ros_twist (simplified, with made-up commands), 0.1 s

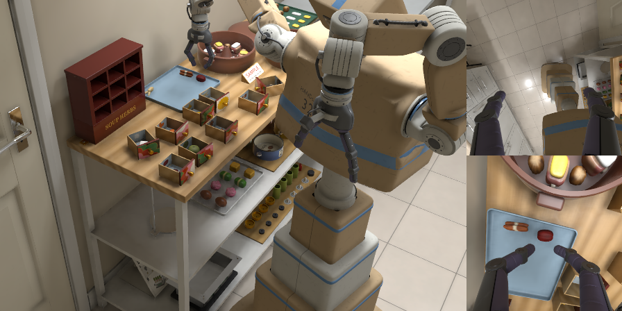R -73 -733 80, 0 0 -100, -45 89 0, 31, tips 0 -23 146, 0 24 146. L 364 186 418, 0 0 -100, 0 -100 0, 126, tips 0 75 146, 0 -74 147. Base. Camera 1153 721 1158, -55 -56 -62, -73 68 4

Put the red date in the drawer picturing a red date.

right_twist: {linear: {x: -0.008, y: -0.001, z: -0.032}, angular: {x: 0.00, y: -0.01, z: -0.03}}
right_gripper: {position: 0.031}
right_thumb: {thumb_x: 0.000, thumb_y: 0.000, thumb_z: 0.000}
right_index: {index_x: 0.000, index_y: 0.000, index_z: 0.000}
left_twist: {linear: {x: 0.000, y: 0.000, z: 0.000}, angular: {x: 0.00, y: 0.00, z: 0.00}}
left_gripper: {position: 0.126}
left_thumb: {thumb_x: 0.000, thumb_y: 0.000, thumb_z: 0.000}
left_index: {index_x: 0.000, index_y: 0.000, index_z: 0.000}
cmd_vel: {linear: {x: 0.000, y: 0.000}, angular: {z: 0.00}}
